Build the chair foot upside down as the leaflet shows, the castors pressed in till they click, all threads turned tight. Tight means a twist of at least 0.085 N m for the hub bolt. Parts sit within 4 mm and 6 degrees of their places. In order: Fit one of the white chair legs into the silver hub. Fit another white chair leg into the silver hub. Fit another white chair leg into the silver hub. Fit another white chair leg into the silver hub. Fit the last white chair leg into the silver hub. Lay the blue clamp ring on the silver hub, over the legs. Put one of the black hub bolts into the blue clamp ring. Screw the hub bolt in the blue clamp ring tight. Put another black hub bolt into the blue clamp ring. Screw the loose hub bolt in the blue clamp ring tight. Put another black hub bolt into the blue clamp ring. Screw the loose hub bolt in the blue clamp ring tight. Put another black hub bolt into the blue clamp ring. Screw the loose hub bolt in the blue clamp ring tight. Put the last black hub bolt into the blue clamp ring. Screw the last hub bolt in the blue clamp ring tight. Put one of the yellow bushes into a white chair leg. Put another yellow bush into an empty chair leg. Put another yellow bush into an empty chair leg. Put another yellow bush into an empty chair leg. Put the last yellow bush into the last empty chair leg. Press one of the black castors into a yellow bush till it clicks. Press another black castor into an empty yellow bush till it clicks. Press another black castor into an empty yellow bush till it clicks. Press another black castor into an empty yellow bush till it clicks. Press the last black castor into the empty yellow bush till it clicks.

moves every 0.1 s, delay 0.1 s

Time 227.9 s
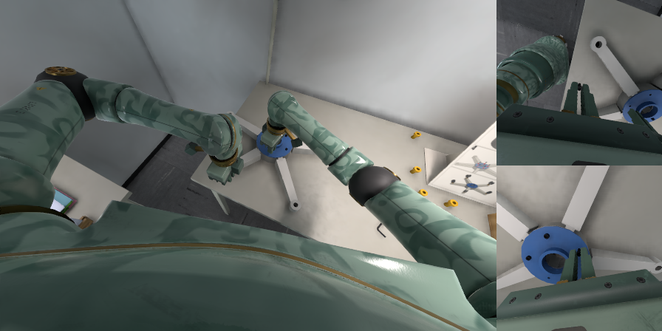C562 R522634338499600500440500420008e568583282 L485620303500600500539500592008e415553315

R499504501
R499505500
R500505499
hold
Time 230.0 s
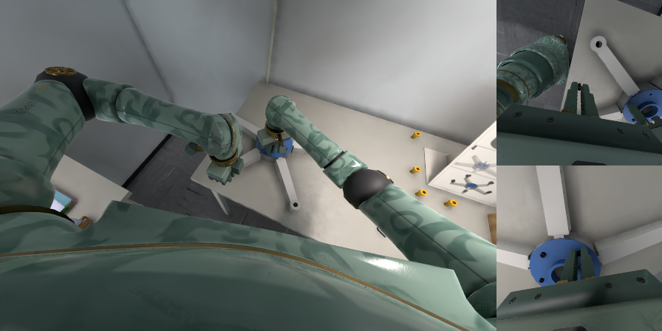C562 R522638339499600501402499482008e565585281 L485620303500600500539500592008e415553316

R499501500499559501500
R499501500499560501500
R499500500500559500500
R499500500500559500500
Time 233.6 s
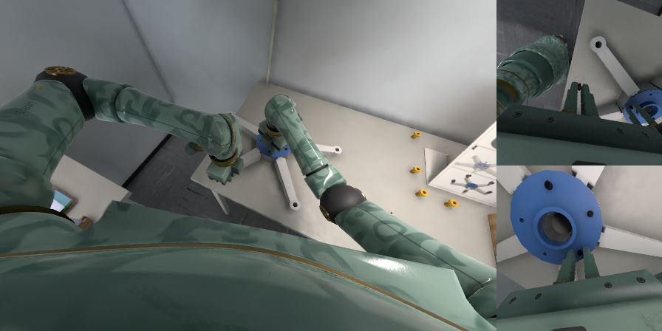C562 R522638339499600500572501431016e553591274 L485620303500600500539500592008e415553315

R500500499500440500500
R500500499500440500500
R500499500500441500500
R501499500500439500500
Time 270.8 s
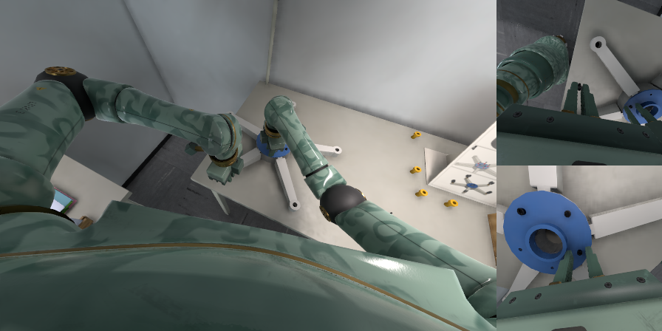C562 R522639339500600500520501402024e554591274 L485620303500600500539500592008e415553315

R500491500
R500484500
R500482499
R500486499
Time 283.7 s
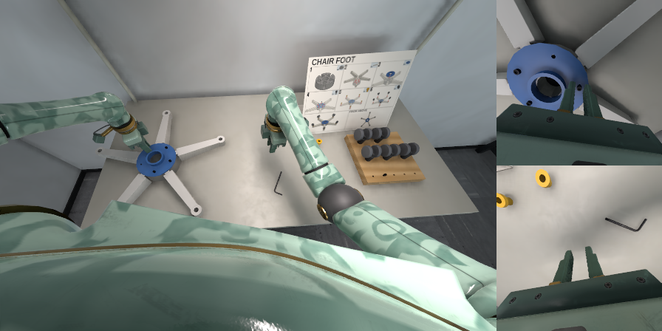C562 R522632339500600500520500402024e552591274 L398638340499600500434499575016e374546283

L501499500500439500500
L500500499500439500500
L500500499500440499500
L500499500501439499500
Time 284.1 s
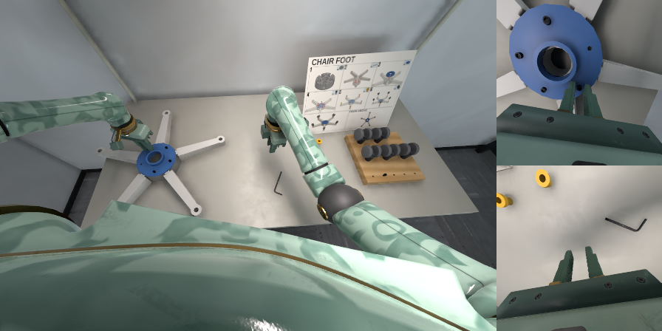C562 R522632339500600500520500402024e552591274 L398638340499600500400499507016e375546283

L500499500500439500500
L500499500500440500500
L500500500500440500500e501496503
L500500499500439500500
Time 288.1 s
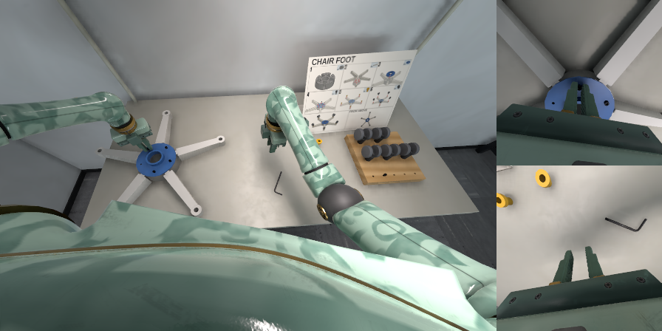C562 R522632339500600500520501402024e552591274 L398638340499600500596501529009e375547283

L500499500500561500500
L500499500500556500500
L500499500500536500500
L500499500500514500510
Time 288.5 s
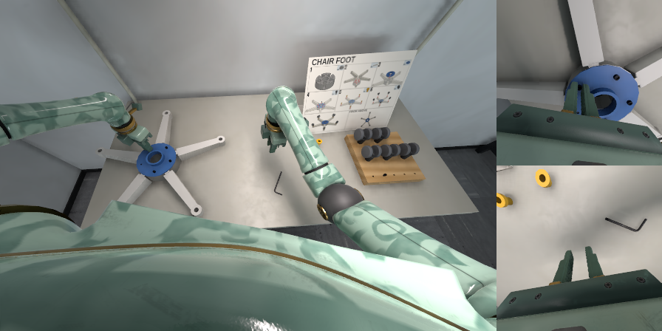C562 R522632339500600500520500402024e552591274 L398638340499600500586500449009e374547282

L500499500500502500507
hold
L500500499
L500500499500495500500
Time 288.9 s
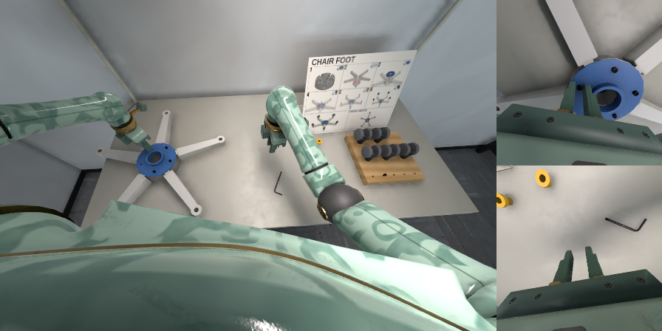C562 R522632339500600500520500402024e552591274 L398638340499600500583500444016e374547282

L500500499500475500500
L500500500501454500500
L500499500501441500500
L500499499500439500500
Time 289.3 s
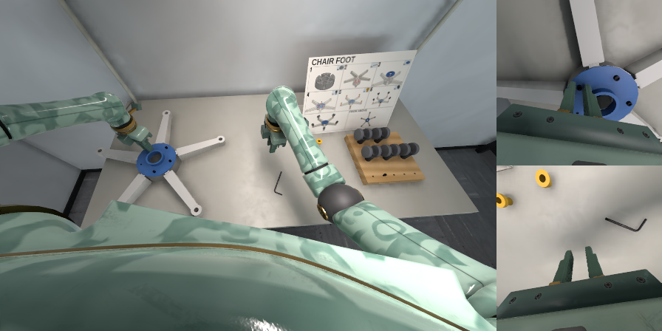C562 R522632339500600500520500402024e552591274 L398638340499600500597501475016e374547282

L500499499500440500500e500497501
L501500500500440500500
L501499500500439500500
L500500499500438500500
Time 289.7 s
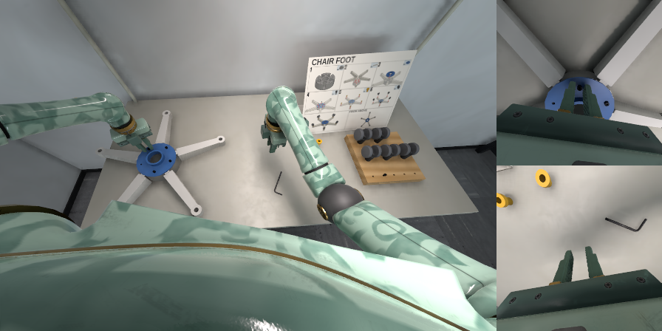C562 R522632339500600500520500402024e552591274 L398638340499600500574500567016e374547283

L500500499500439500500
L500500500500439500500
L500499500500439500500e501497503
L500499500500439500500
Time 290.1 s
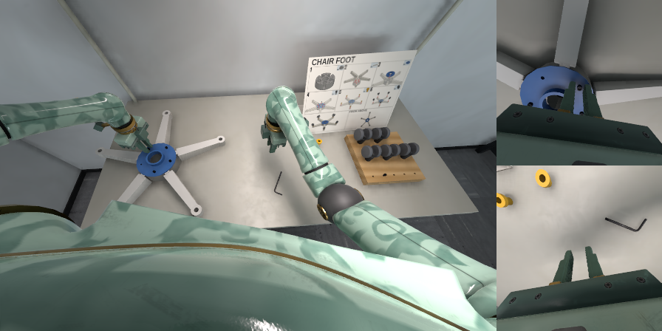C562 R522632339500600500520500402024e552591274 L398639340499600500505500600016e375547283

L500499500500439500500
L500500499500440500500
L500499499500439500500
L500499499501440500500
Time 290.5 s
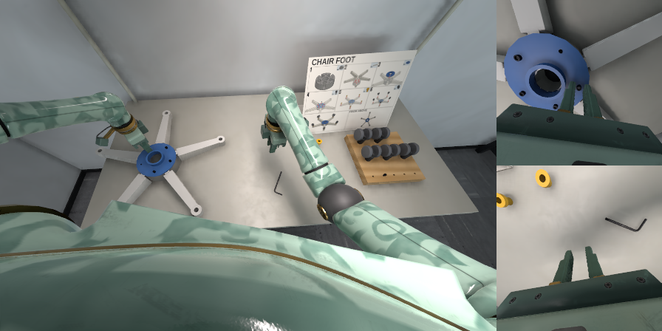C562 R522632339500600500520500402024e552591274 L398638340499600500419499558016e375546283

L500500500501440500500
L500500500500439499500
L501499500500438499500e501497503
L500499499500439500500
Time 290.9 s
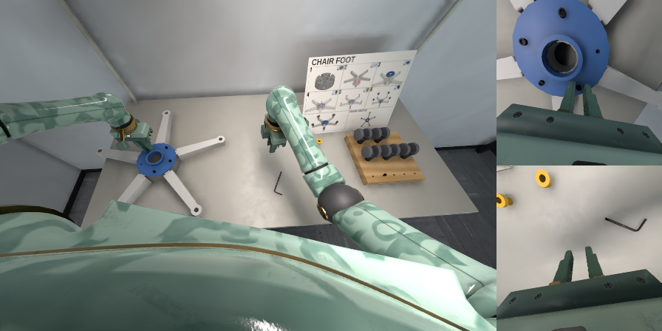C562 R522632339500600500520500402024e552591274 L398638340499600500403499476016e375546283

L501499500500439500500
L500500499500440500500
L500499500501440500500
L500499500501439500500
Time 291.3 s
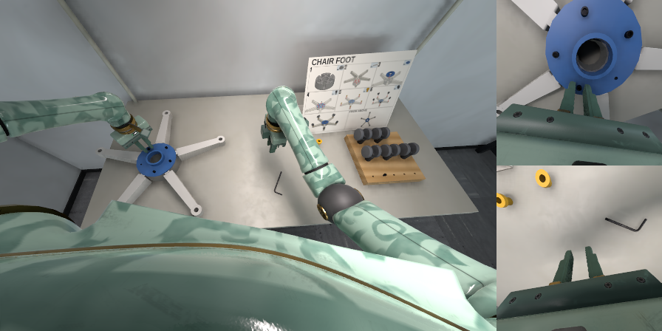C562 R522632339500600500520500402024e552591274 L398638340499600500457499410016e375545284

L500499499500438500500
L500500499500443500500e501496503
L500500500500464500500
hold
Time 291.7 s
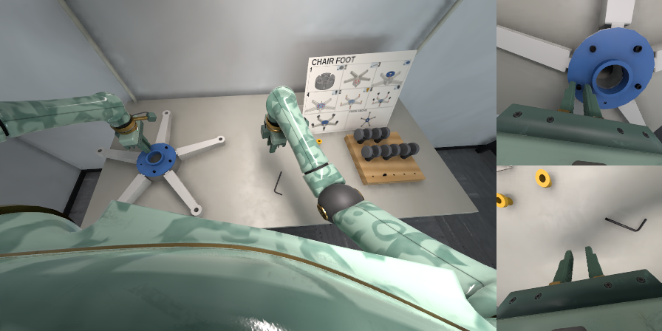C562 R522632339500600500520500402024e552591274 L398638340499600500531500405016e375545284

hold
hold
L500499500501500500484
hold
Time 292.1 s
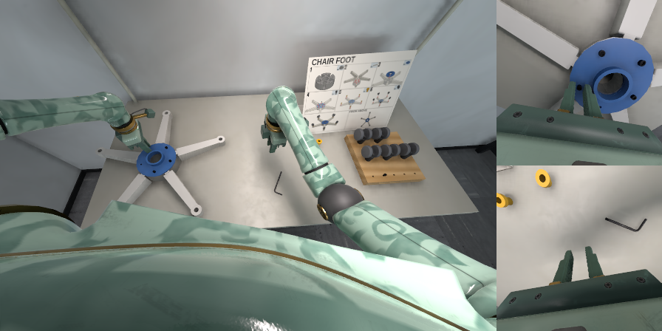C562 R522632339500600500520500402024e552591274 L398638340499600500543500410013e375544284

L500499499500500500500
hold
L500499499500514500500
L500499500500537500500
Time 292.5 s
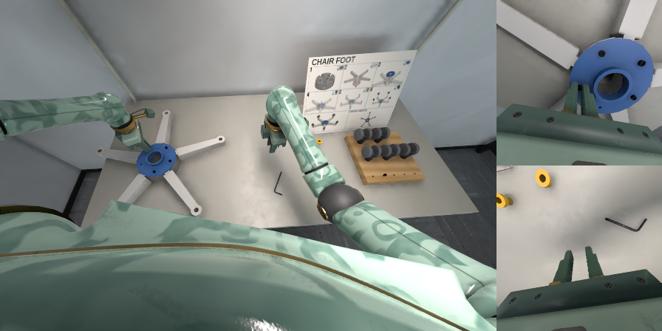C562 R522632339500600500520500402024e552591274 L398638340499600500541500409008e375544284

L500499499500553500500
L501499499500559500500
L500499499499560500500
L500499499499561500500
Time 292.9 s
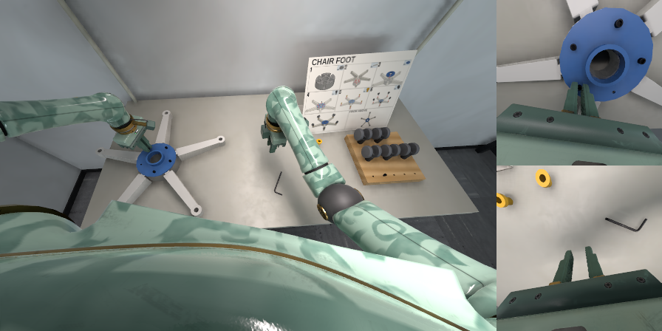C562 R522632339500600500520500402024e552591274 L398638340499600500457500410008e375545283

L500499499500561501500
L500499499500562501500
L500499499500561500500
L500499499499560500500e501499502
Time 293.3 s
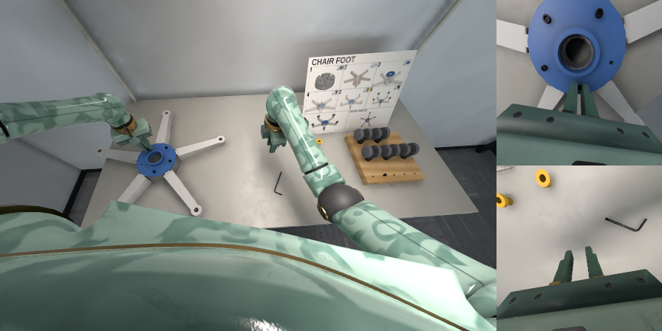C562 R522632339500600500520500402024e552591274 L398638340500600500403500476008e374546283

L500499499499561501500
L500500499500561501500
L500500499500560500500
L500500499500561500500
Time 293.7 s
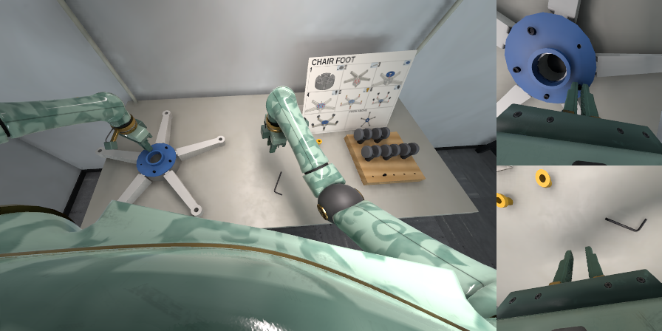C562 R522632339500600500520500402024e552591274 L398638340499600500414499551008e375546283

L500500499500561500500
L499500499500561501500
L499500499500560501500e500498501
L499500499500560500500
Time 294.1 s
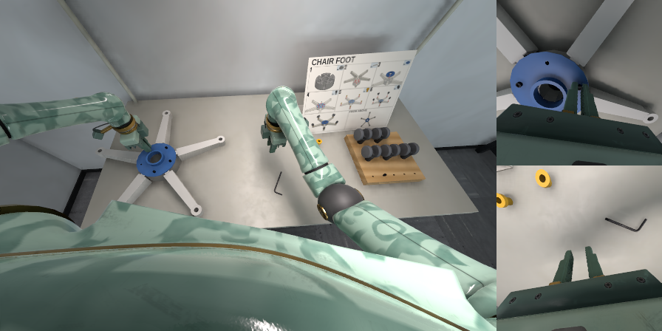C562 R522632339500600500520500402024e552591274 L398638340499600500495500600008e374546283

L499500499500561500500
L499500499500561500500
L499500500500561501500
L500500500500561501500
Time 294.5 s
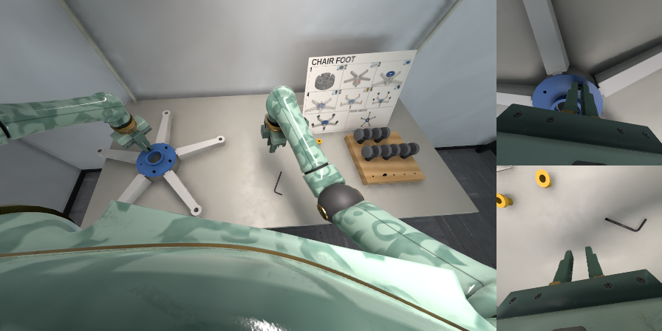C562 R522632339500600500520500402024e552591274 L398638340500600500566500575008e374547283

L500500500500561500500
L500500500500561500500
L500500500500560500500e500498500
L500500500500561500500
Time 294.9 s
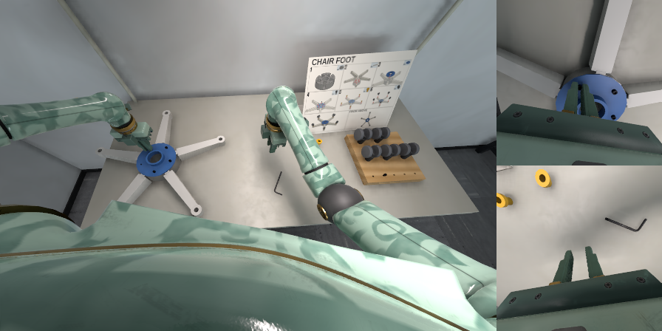C562 R522632339500600500520501402024e552591274 L398638340499600500600501496008e374547282

L500500500500548500500
L500500500500524500500
L500500500500506500510
L500500500500501500508
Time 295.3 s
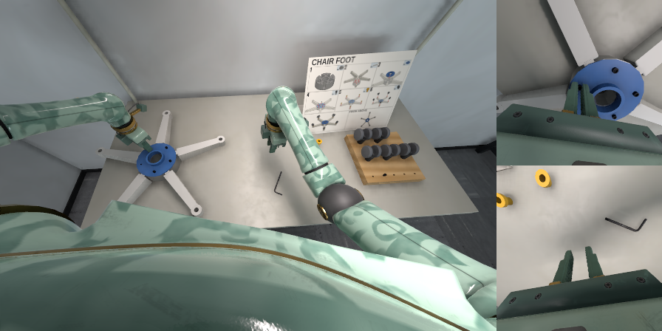C562 R522632339500600500520500402024e552591274 L398639340499600500584501445008e375547283

L500500499500500500500
hold
L500499499500486500500
L500500500500463500500
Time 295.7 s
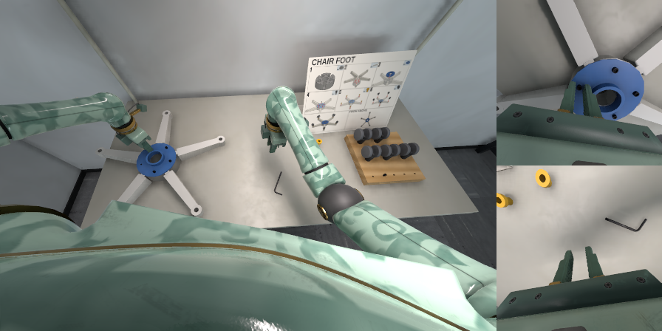C562 R522632339500600500520500402024e552591274 L398639340499600500584501446016e374547282

L500500500500446500500
L500500500501441500500
L500499499501440500500
L500499499500439500500
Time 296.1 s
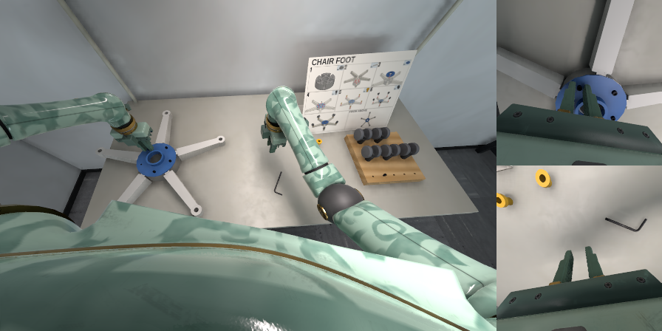C562 R522632339500600500520500402024e552591274 L398639340499600500598501519016e374547282

L500499500500438500500e501497503
L501500500500440500500
L501499500500440500500
L500500499500440500500
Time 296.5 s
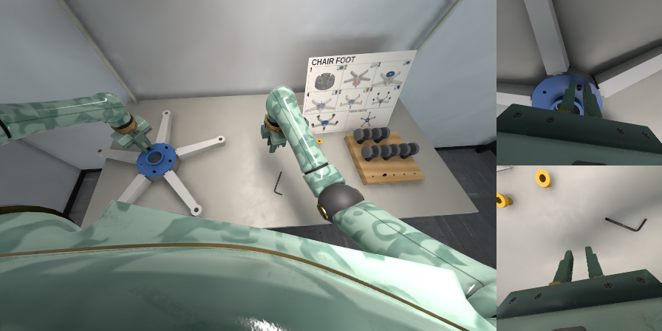C562 R522632339500600500520500402024e552591274 L398639340499600500538500593016e375547283

L500499500500439500500
L500499500500439500500
L500500499500439500500
L500500499500439500500e500497501
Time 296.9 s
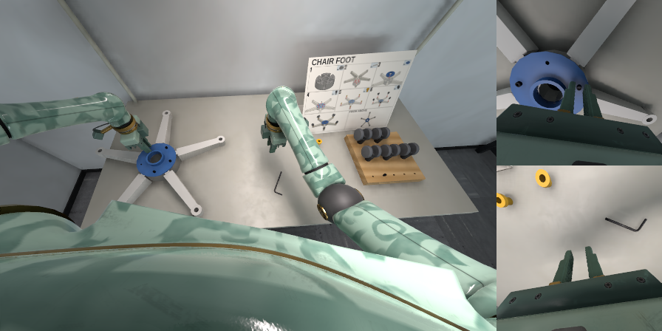C562 R522632339500600500520500402024e552591274 L398639340499600500452500588016e375547283

L500499499500439500500
L500499500501439500500
L500500500500439500500
L500499500500440500500
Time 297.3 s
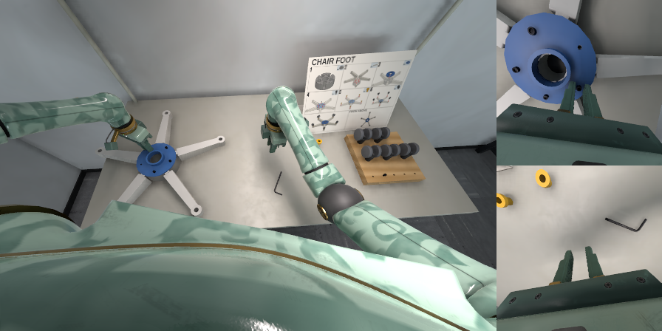C562 R522632339500600500520500402024e552591274 L398639340499600500404499529016e375546283

L501499500500440500500
L500499500501440500500
L500500499501438500500e500496502
L500500499500439499500
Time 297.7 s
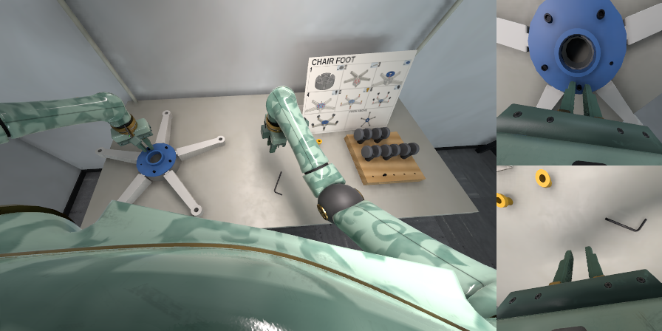C562 R522632339500600500520500402024e552591274 L398639340499600500423499436016e375545284

L500499500500440499500
L500499500500440500500
L500499499500440500500
L501500499500439500500
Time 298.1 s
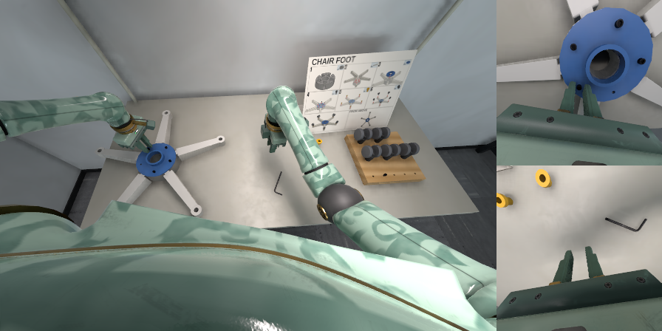C562 R522632339500600500520501402024e552591274 L398638340499600500500500400016e375545284

L500500500500452500500
L500499500501476500500
hold
L500499499500499500500
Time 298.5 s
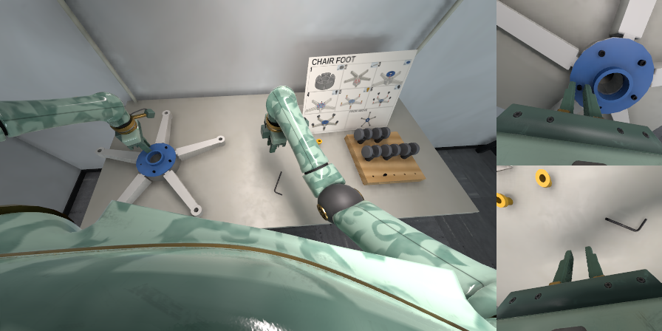C562 R522632339500600500520500402024e552591274 L398638340499600500543501410016e375545283

hold
L501500500
L501500500500501500484
hold
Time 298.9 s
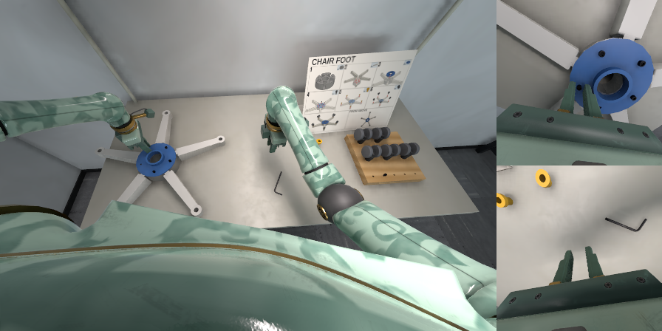C562 R522632339500600500520500402024e552591274 L398638340499600500543500410016e375545284

hold
hold
hold
hold
hold
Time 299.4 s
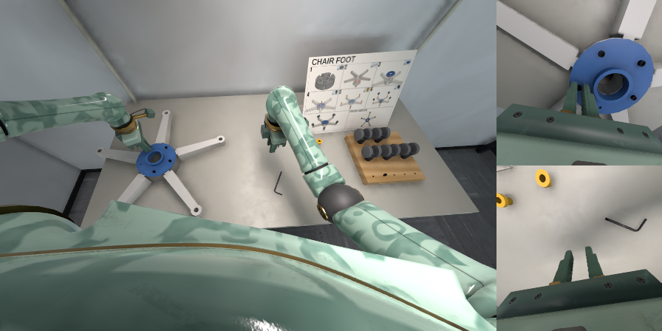C562 R522632339500600500520500402024e552591274 L398638340499600500542500409009e375545284

hold
L500499499500513500500
L500499499500536500500
L500499499500554500500
L500499499500560500500e500498500
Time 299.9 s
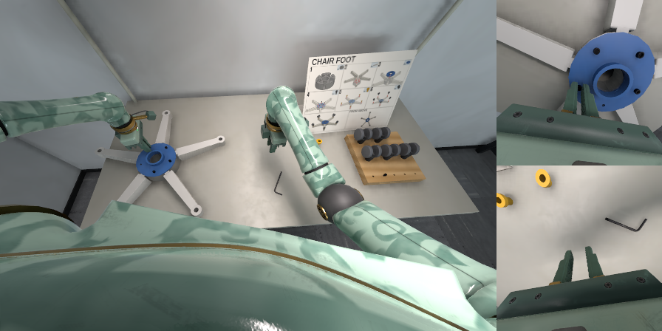C562 R522632339500600500520500402024e552591274 L398638340499600500510500401009e375545283

L500499499500561500500
L500499500500561500500
L500499499500560501500
L500499499500560501500
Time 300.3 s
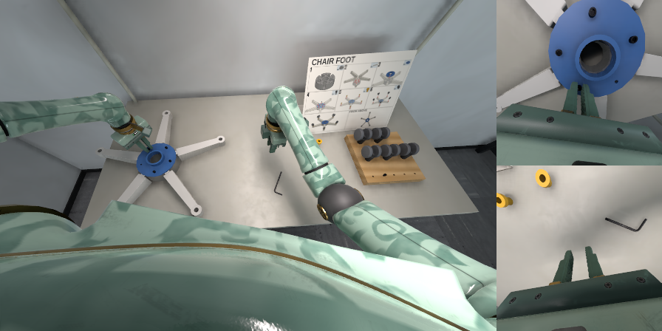C562 R522632339500600500520500402024e552591274 L398639340500600500430500429009e375546283

L500499499500561500500
L500499499500561500500
L500499499500561500500e501498503
L500499499500561501500
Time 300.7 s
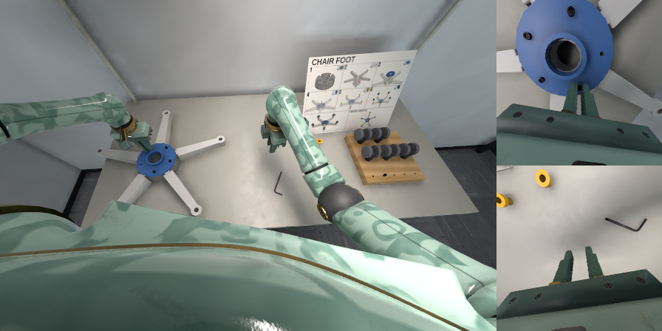C562 R522632339500600500520500402024e552591274 L398639340500600500400500510009e375546283

L500499500500560501500
L500499499500560501500
L500499499500561501500
L500499499500561501500
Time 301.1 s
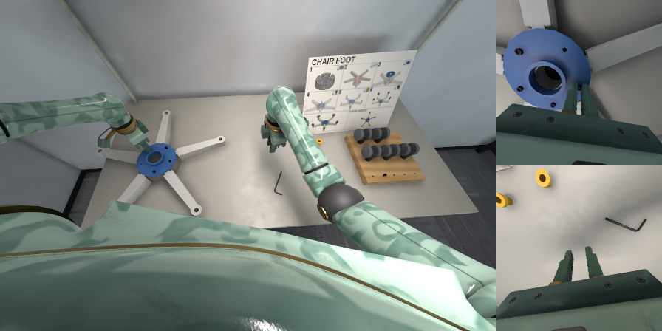C562 R522632339500600500520500402024e552591274 L398639340499600500443499582009e375546283

L500499499500561500500
L500499499500560500500
L500499499500561500500
L500499499500561501500
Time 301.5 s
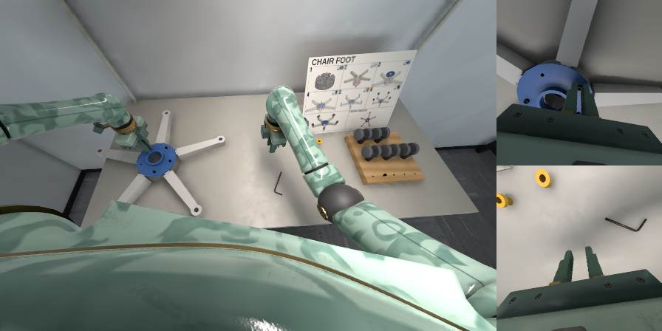C562 R522632339500600500520500402024e552591274 L398639340500600500518500598009e374547283

L500499499500561501500e501499502
L500499499500560501500
L500499499499561500500
L500499499499560500500
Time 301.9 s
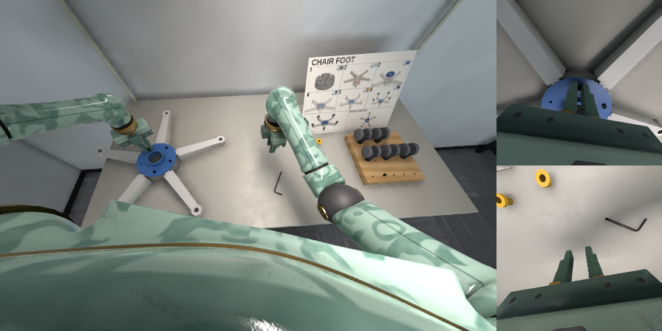C562 R522632339499600500520500402024e552591274 L398639340499600500587501548009e375547283

L500499499500560500500
L500499499500560500500
L500499499500547500500
L500499499500524500500
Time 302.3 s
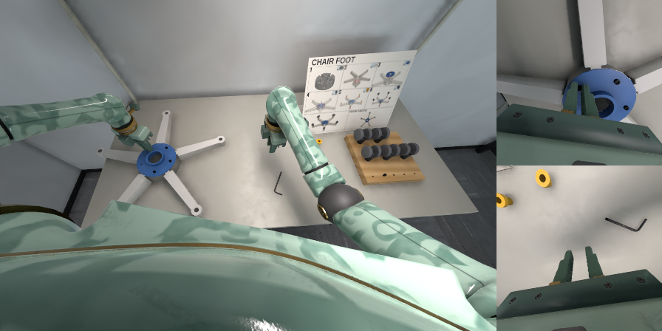C562 R522632339500600500520500402024e552591274 L398639340499600500593501464009e375548282

L500499499500507500510
L500499499500501500507
hold
hold
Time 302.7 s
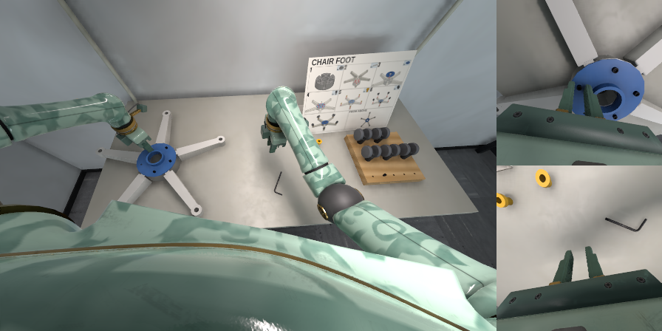C562 R522632339500600500520500402024e552591274 L398639340499600500583500444016e374548282

L500500500500486500500
L500500500500463500500e500497502
L500500500500446500500
L500499500500440500500
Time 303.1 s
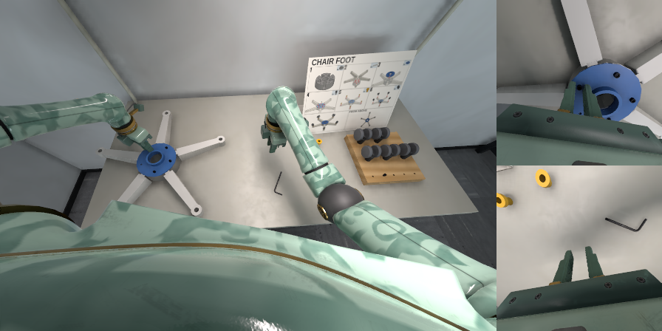C562 R522632339500600500520501402024e552591274 L398639340500600500597500476016e375547283

L500499500500439500500
L500499499500440500500
L500499500500440500500
L500500500500439500500
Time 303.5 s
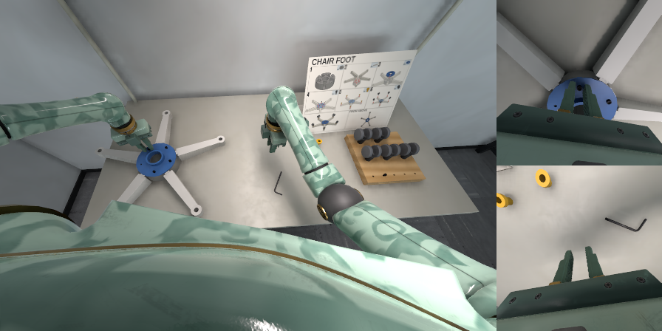C562 R522632339500600500520501402024e552591274 L398639340500600500587500550016e374547283

L500500500500439500500e501497502
L500499499500440500500
L501499500500439500500
L501500499500438500500
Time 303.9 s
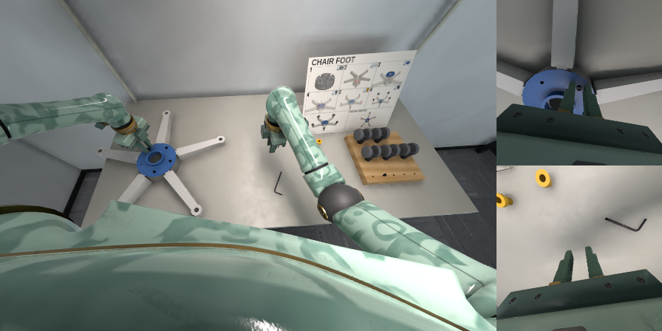C562 R522632339499600500520500402024e552591274 L398639340500600500517500599016e375547283

L500499500500439500500
L500499500500440500500
L500499500500439500500
L500500499500439500500
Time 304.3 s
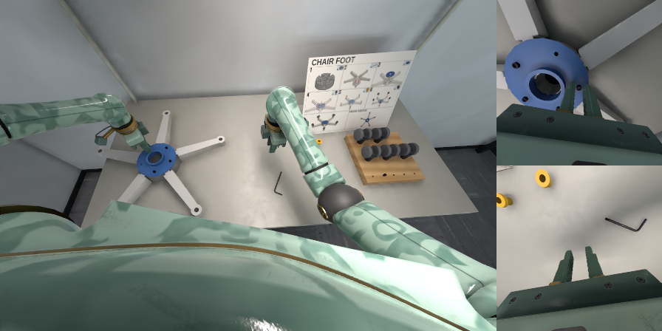C562 R522632339500600500520500402024e552591274 L398639340499600500434499575016e375547283

L500500499500439500500e500497502
L500500499500439499500
L500499500500439499500
L500499500500439500500
